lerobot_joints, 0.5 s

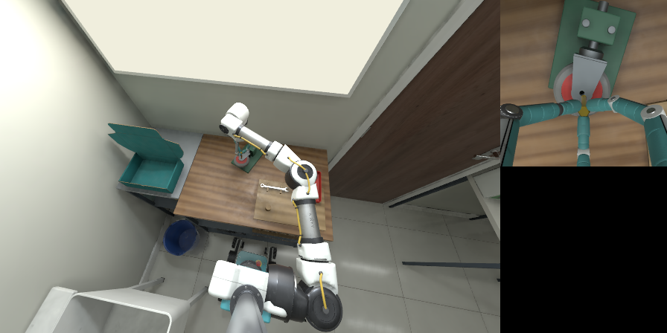R joints 102 -9 -85 60 95 -98 -162, 627 190 157, -1 -1 -100, -61 -79 1, 8, tips 0 -9 199, 9 5 199, -10 6 199. Torso joints 302. Camera 107 15 970, 47 11 -87, 23 -97 0
{"j1.pos": 102.0, "j2.pos": -9.4, "j3.pos": -84.7, "j4.pos": 60.3, "j5.pos": 94.8, "j6.pos": -97.6, "j7.pos": -162.2, "grip.pos": 5, "thumb_x.pos": 0.0, "thumb_y.pos": -9.4, "thumb_z.pos": 199.1, "index_x.pos": 9.0, "index_y.pos": 4.9, "index_z.pos": 199.1, "middle_x.pos": -10.4, "middle_y.pos": 6.0, "middle_z.pos": 198.9, "t1.pos": 302.1}

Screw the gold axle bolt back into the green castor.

{"j1.pos": 102.2, "j2.pos": -9.7, "j3.pos": -86.3, "j4.pos": 60.1, "j5.pos": 95.4, "j6.pos": -96.0, "j7.pos": -163.0, "grip.pos": 0, "thumb_x.pos": 0.0, "thumb_y.pos": -0.9, "thumb_z.pos": 196.3, "index_x.pos": -2.0, "index_y.pos": -1.7, "index_z.pos": 194.3, "middle_x.pos": 0.5, "middle_y.pos": -0.5, "middle_z.pos": 194.3, "t1.pos": 301.5}
